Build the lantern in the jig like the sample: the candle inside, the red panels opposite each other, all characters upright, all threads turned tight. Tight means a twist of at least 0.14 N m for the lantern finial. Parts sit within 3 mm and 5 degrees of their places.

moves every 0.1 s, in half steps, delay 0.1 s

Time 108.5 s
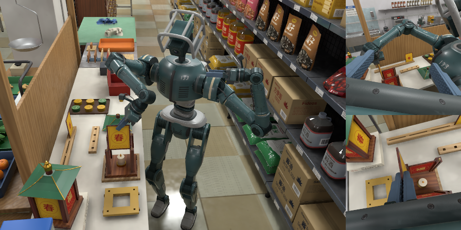C532 R442707543436576493486498599003e433651607 L544647576403507521522532592110e619715566

R500512500
R500512500
R500508500
hold
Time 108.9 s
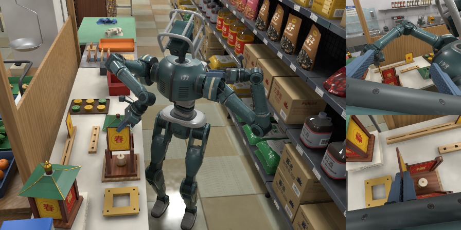C532 R442709543436576493486498599003e433652606 L544647576403507521522532592110e619715566

hold
R500516500
R500532500
R500548500
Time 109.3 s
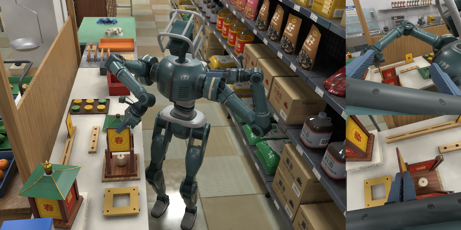C532 R442712543436576493486498599003e432653606 L544647576403507521522532592110e619715566

R500560500
R502564500
R500564500500502500500
R500564500
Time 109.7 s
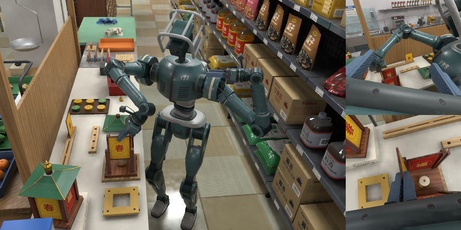C532 R442725543436576493486498599003e432658603 L544647576403507521522532592110e619715566

R500564500498500500500
R502558500
R500552500
R500540500
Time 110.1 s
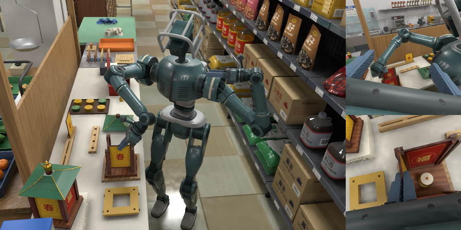C532 R442738543436576492487499599003e432666601 L544647576403507521522532592110e619715566

R500526500
R500520500
R500516500
R500510500
